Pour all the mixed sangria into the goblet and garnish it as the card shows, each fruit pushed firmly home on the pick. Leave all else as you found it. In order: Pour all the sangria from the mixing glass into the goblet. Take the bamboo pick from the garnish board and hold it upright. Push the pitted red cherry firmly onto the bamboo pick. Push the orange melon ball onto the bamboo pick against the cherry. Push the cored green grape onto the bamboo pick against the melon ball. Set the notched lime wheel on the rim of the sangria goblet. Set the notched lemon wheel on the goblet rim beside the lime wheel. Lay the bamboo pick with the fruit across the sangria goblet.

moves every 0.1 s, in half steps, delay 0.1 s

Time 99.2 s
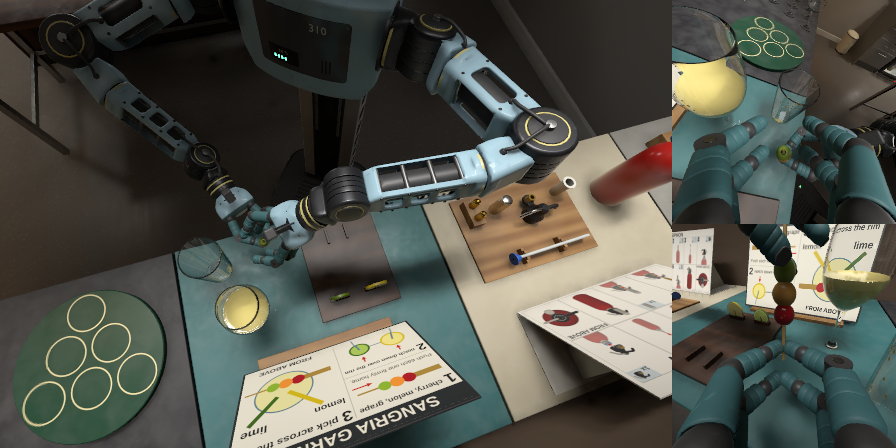C571 R463676298560531426422500437000t519494630i519506630m481502628r481492629e377625383 L466650290428567483453472584039t519528631i519473631m481474631r481526631e579604318

hold
L508492504t500499500
L523478508
L550466512499502498500i500501500e542494529
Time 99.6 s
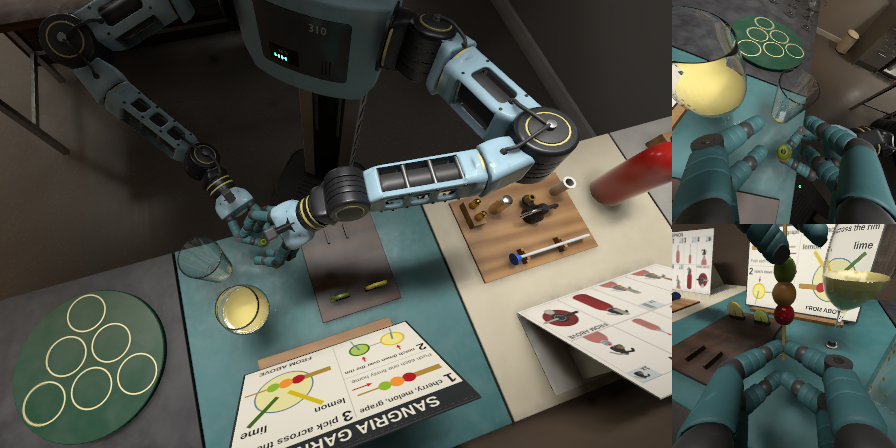C571 R462676298560531426422500437000t519494630i519506630m481502628r481492629e377625383 L467649290428567483453472584039t519527631i519472631m481474631r481526631e580604318

L579460515t500499500e565500547
L600476503495506493500e574510556
L608504480491510487500
R504496502500500497500 L607534457489516481500
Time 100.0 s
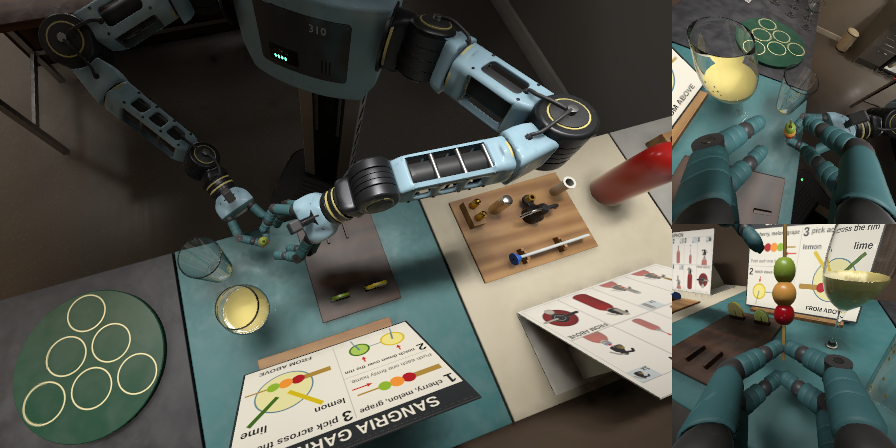C571 R463676299560531426423500437000t519494630i519506630m481502628r481492629e377625383 L480645290429569482454475585037t519527631i519473631m481474631r481526631e591605326

R506490501505502489500 L598558438486520476500
R510480500512504479500 L594570429484522474500
R516472501518506470500 L592574426483522473500
R521462502523508459500 L589576428484520474500
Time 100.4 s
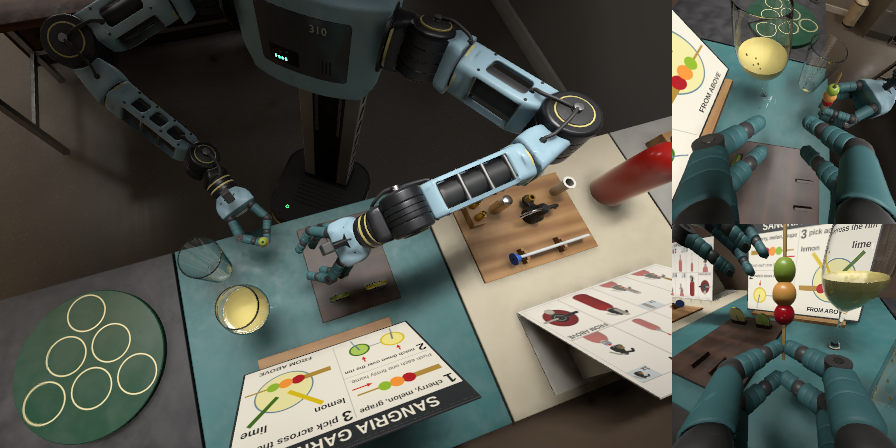C571 R464674298562529427422510438000t519494630i519506630m481502628r481492629e377626384 L496655279436576484462488592037t519527631i519473631m481474631r481526631e595609330

R525454504529508450500 L580580434483518475500
R530448504531510444500 L561580445486514480500
R530444504533510440500 L537576462490510485500e484506484
R531444503535512439500 L517558478
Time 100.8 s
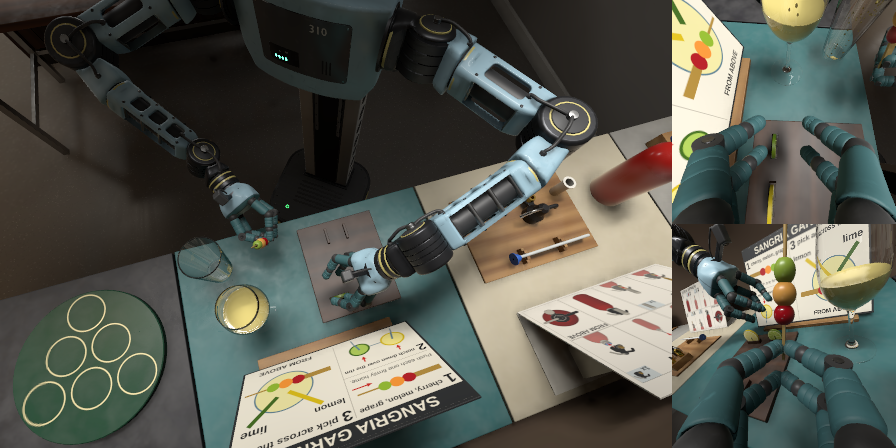C571 R469666298565523428426542447000t519494630i519506630m481502628r481492629e377629385 L507667270444581484470498595037t519526631i519473631m481474631r481526631e595611329

R530444504535512439500 L504534492
R531444505535512439500
R533444506533510440500 L500504503
R532444504533510440500
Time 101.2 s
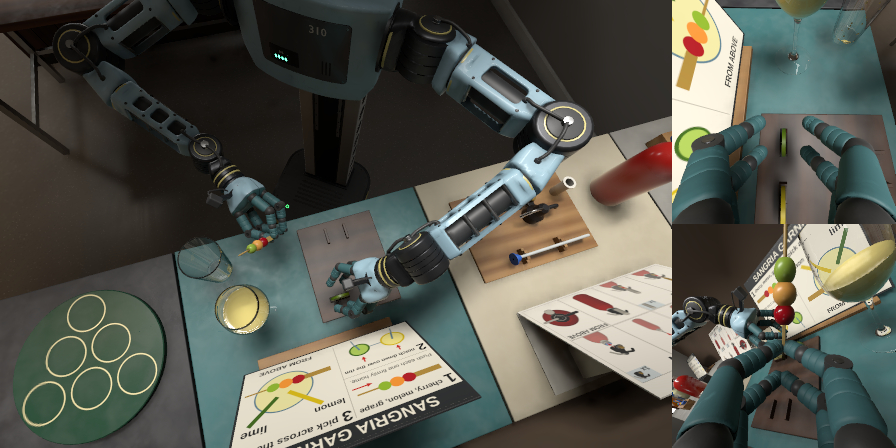C571 R474657299567516427443573463000t519494630i519506630m481502628r481492629e378633385 L507672268445582483471500596037t519526631i519473631m481474631r481526631e594611328

R532444504533510440500
R532444504535512439500
R532444504535512439500
R531448505533512443500
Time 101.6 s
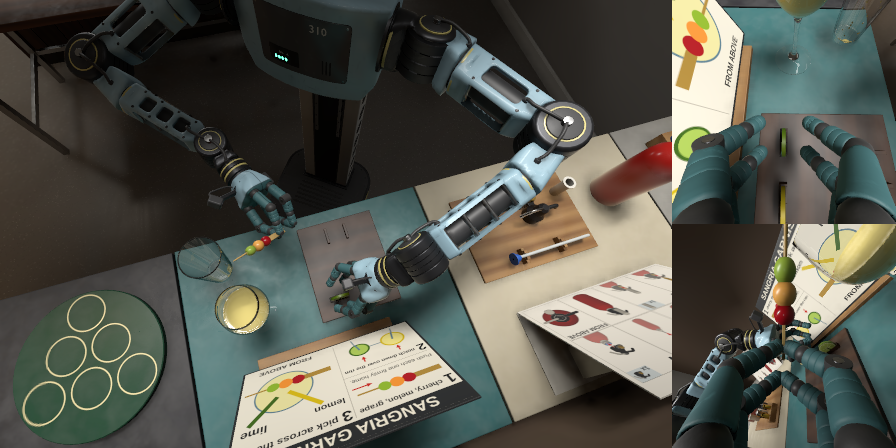C571 R479648299566507425469593482000t519494630i519506630m481502628r481492629e380638384 L507672268445582483471500596037t519526631i519473631m481474631r481526631e594611328

R528452505529510448500
R522460504525508456500
R517468503519506465500
R512478504513504476500t499526482i500463470
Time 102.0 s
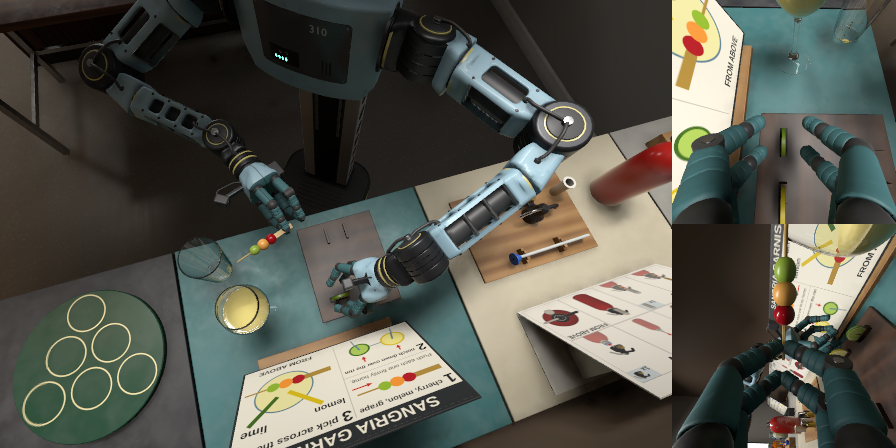C571 R483642299564502423493600497000t519494630i519506630m481502628r481492629e383643383 L507672268445582483470500596037t519526631i519473631m481474631r481526631e594611328

hold
R502492503503502493500
R500496503
hold
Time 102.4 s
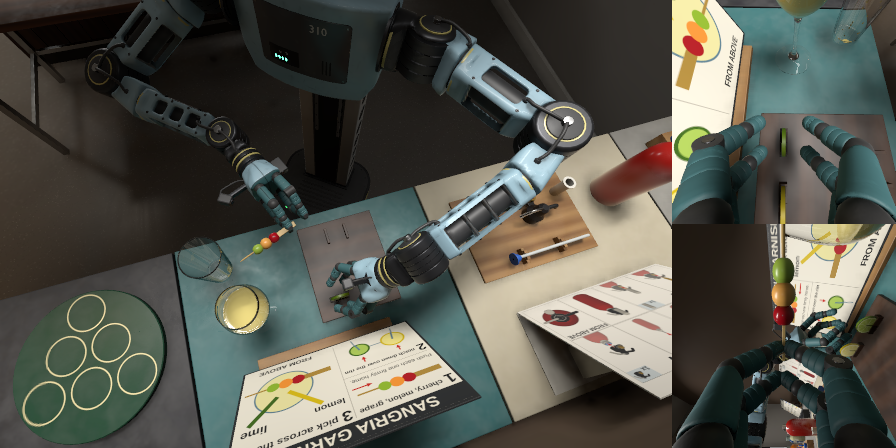C571 R484640299563501422499600500000t518494630i519506630m481502628r481492629e384644383 L507672268445582483470500596037t519526631i519473631m481474631r481526631e594611328

hold
hold
hold
hold
